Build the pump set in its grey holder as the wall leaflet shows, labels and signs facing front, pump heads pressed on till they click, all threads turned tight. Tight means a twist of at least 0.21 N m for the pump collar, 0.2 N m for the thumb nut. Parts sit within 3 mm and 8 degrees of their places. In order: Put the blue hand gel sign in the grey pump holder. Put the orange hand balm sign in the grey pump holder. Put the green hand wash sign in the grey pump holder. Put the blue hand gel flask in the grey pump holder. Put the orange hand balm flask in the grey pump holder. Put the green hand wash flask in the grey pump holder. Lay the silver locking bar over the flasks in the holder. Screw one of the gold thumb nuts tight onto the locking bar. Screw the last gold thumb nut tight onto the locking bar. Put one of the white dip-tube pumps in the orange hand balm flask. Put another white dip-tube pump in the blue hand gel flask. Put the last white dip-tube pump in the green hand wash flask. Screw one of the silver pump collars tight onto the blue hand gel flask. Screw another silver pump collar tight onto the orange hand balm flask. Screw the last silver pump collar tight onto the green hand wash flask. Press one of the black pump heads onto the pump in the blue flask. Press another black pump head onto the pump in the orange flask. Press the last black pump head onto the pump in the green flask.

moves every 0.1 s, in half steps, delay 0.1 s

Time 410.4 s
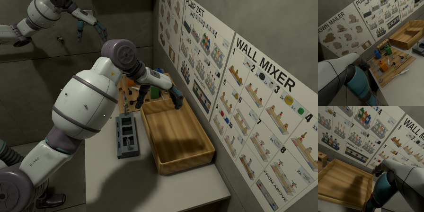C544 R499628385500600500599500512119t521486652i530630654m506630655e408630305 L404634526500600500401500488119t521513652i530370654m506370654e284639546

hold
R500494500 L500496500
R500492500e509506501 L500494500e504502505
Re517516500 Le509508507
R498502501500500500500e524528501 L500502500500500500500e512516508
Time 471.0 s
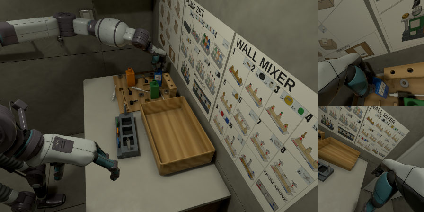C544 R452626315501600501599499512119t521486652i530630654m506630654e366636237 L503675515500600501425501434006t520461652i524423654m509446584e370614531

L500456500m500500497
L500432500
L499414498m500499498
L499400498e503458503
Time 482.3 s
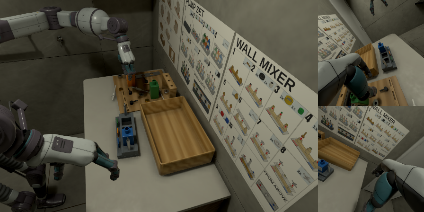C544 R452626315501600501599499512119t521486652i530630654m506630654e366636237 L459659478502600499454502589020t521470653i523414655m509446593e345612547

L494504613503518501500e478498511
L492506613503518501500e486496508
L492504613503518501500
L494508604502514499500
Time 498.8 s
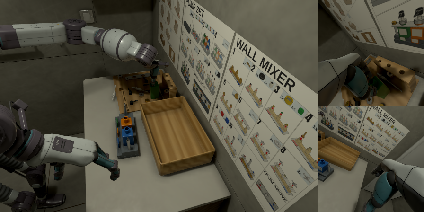C544 R452626315501600501599499512119t521486652i530630654m506630654e366636237 L496674484500600502486502401020t522470654i523414655m508445593e389616511

hold
hold
Lt500495500i500504500
Lt500493500i500505500
Li500505500
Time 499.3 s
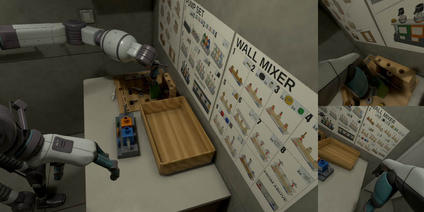C544 R452626315501600501599499512119t521486652i530630654m506630654e366636237 L496675484500600502486502401015t522466654i523416655m508445593e389616510

Lt500495500i501505500
Lt500495500i501505500
Lt500495500i501505500
Lt500499499i500501499
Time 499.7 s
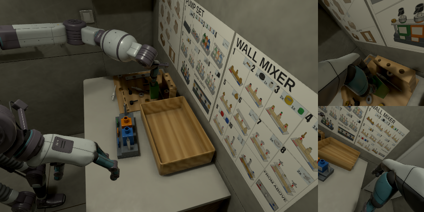C544 R452626315501600501599499512119t521486652i530630654m506630654e366636237 L496675484500600502486502401008t522462654i524421655m508445593e389616510

Lt501491497i501509497m500500498
Lt501482494i502517494m500501496
Lt502476492i503522493
Lm500500496
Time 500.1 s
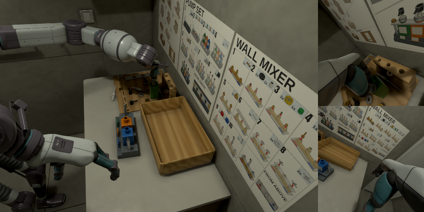C544 R452626315501600501599499512119t521486652i530630654m506630654e366636237 L496675484500600502486502401006t521460653i523422654m508446590e389616510

Lm500500496
Lt504478493m500500496
Lm500500496
hold
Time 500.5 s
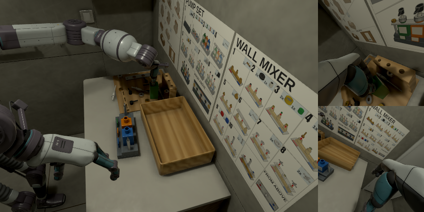C544 R452626315501600501599499512119t521486652i530630654m506630654e366636237 L496675484500600502486502401005t520460653i523423654m509446585e389616510

L500490500m500500496
L500476500e501482504
L499452496499502498500m500500496e499472509
L495432493500508500500e494466513
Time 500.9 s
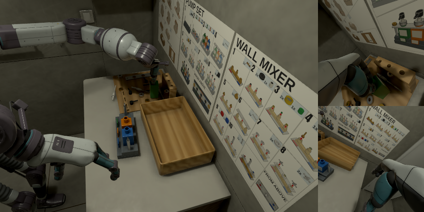C544 R452626315501600501599499512119t521486652i530630654m506630654e366636237 L496670483500600502485502401005t520460653i523423654m509446581e390613511

L491430489500520500500e489468520
L488450481500530500500m500499499e481476527
L485474474498538501500e476486531
L485486474498540501500e474490532
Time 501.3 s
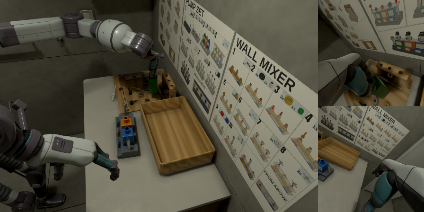C544 R452626315501600501599499512119t521486652i530630654m506630654e366636237 L493660480501600502467502406006t520460653i523423654m509445579e386608516

L485486474497540499500
L483488474499538498500
L482488473499540498500
L485488474498540501500
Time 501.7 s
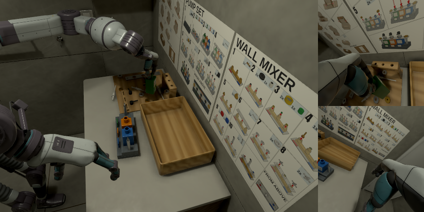C544 R452626315501600501599499512119t521486652i530630654m506630654e366636237 L490657474502600502442502419006t520460653i523423654m509445579e381607522

L485488474498540501500
L485488474497540499500e474490526
L485488474497540499500e474490526
L483486474497538499500t505478493e474492526
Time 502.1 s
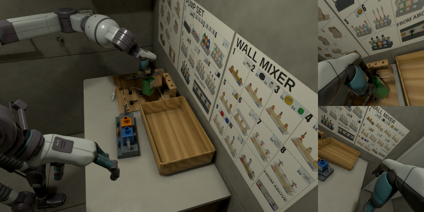C544 R452626315501600501599499512119t521486652i530630654m506630654e366636237 L487654469502600501421502439006t520460653i523423654m509445579e375605527

L485490474497540499500e475498523
L485488474497540499500e473496524
L485488474497540499500
L483490474499538498500
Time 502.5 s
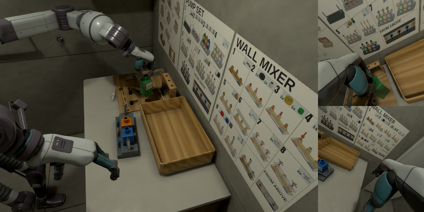C544 R452626315501600501599499512119t521486652i530630654m506630654e366636237 L484652463502600500407502463006t522460653i523422654m509445579e371605532

L485488474497540499500
L485486474498540501500
L486488476498540501500
L485488474497540499500e484494513
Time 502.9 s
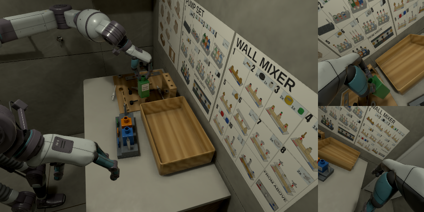C544 R452626315501600501599499512119t521486652i530630654m506630654e366636237 L481650457502600500400502491006t522460653i523422654m509445579e367605534

L485488474497540499500e487492510
L485486474497538499500
L485488474498538501500
L485492474498540501500
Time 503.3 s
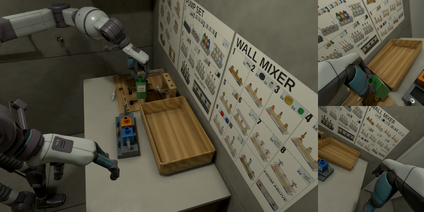C544 R452626315501600501599499512119t521486652i530630654m506630654e366636237 L478647452503600499401503516006t522460653i523422654m509445579e365603536

L487488473497540499500
L488488475497540499500
L485488474498540501500e502496499
L485488474498540501500
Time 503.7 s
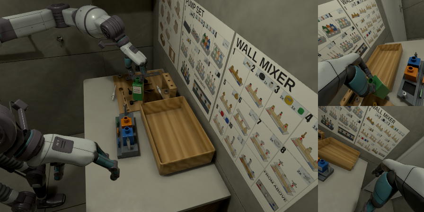C544 R452626315501600501599499512119t521486652i530630654m506630654e366636237 L475646447503600498410503543006t522460653i523422654m509445579e364604536

L487486473498540501500
L487488473498538501500
L487488473498538501500
L485488474500540500500
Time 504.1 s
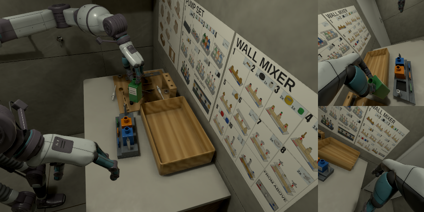C544 R452626315501600501599499512119t521486652i530630654m506630654e366636237 L472643441502600498428503569006t522460653i523422654m509445579e367605535

L485488474500540500500e516502487
L485488474498540501500e518500486
L485488474498540501500
L485490474500540500500
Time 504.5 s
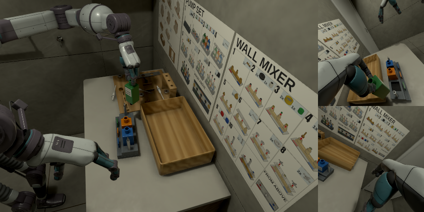C544 R452626315501600501599499512119t521486652i530630654m506630654e366636237 L468641435501600497451503587006t522460653i523422654m509445579e370605532

L486488471500540500500
L487488473500538500500
L485490474500538500500
L485488474500540500500
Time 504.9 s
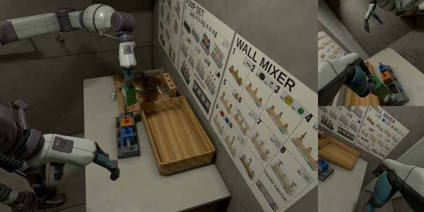C544 R452626315501600501599499512119t521486652i530630654m506630654e366636237 L466638430501600497473503596006t522460653i523422654m509445579e375606528

L484488472501540502500e532498468
L486488471501540502500e532494468
L487488473500538500500e530496468
L488494477500534500500e527502470
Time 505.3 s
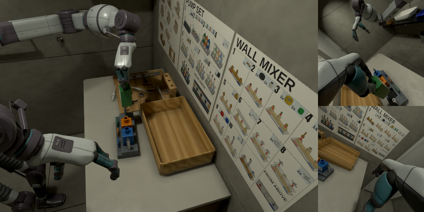C544 R452626315501600501599499512119t521486652i530630654m506630654e366636237 L462636424500600497505503600006t522460653i523422654m509445579e382607521

L491502482501524502500e521504477
L494516491501514502500e512508487
L497524497e504510494
L500510500500502500500
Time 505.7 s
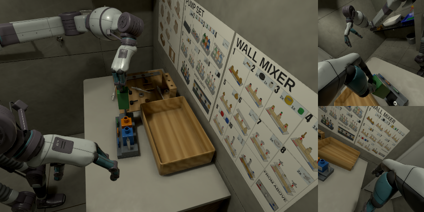C544 R452626315501600501599499512119t521486652i530630654m506630654e366636237 L461638422499600497517503598006t522460653i523422654m509445579e385608518

L500500500
hold
hold
hold
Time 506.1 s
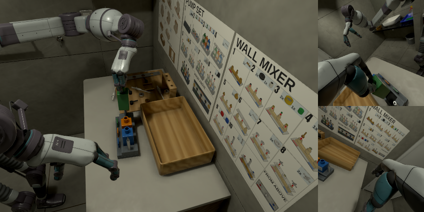C544 R452626315501600501599499512119t521486652i530630654m506630654e366636237 L461639421499600497518503598006t522460653i523422654m509445579e385608517

hold
hold
L498504501500496500500
L497512503501492497500
L497530503503490497500
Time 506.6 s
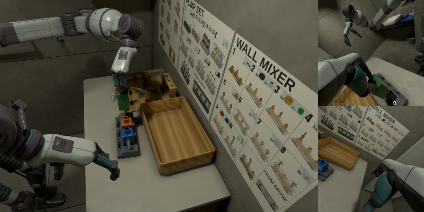C544 R452626315501600501599499512119t521486652i530630654m506630654e366636237 L461640422500600497515503599006t522460653i523422654m509445579e384609518

L497546503501492497500
L498564501
L498572501e490528506
L500574500e491526506
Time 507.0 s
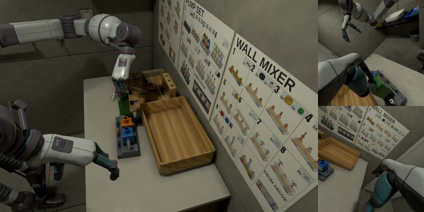C544 R452626315501600501599499512119t521486652i530630654m506630654e366636237 L460651422501600498511502599006t522460653i523422654m509445579e382614520

L501566502
L501552502
L500534500
L500518500
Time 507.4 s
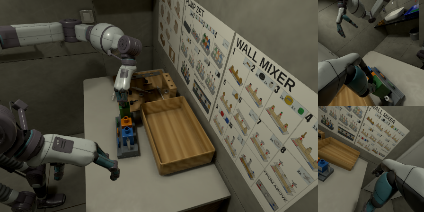C544 R452626315501600501599499512119t521486652i530630654m506630654e366636237 L460662422501600498511502599006t522460653i523422654m509445579e381618520

hold
hold
L500498500502500499500
L500500500
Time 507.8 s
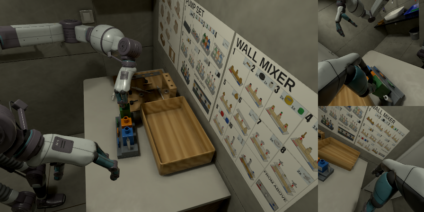C544 R452626315501600501599499512119t521486652i530630654m506630654e366636237 L460663422501600498511502599006t522460653i523422654m509445579e380619520

hold
hold
L500504500500498500500
L499508498500496500500
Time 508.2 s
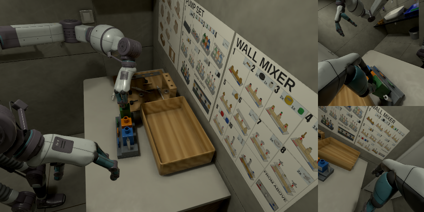C544 R452626315501600501599499512119t521486652i530630654m506630654e366636237 L460664422502600498511501599006t522460653i523422654m509445579e381619520

L497512499
L498510501
L500510500
L502510499
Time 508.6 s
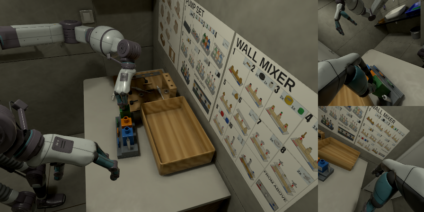C544 R452626315501600501599499512119t521486652i530630654m506630654e366636237 L460666422502600498510501600006t522460653i523422654m509445579e380620521

L500512500
L500510500
L500510500
L500510500
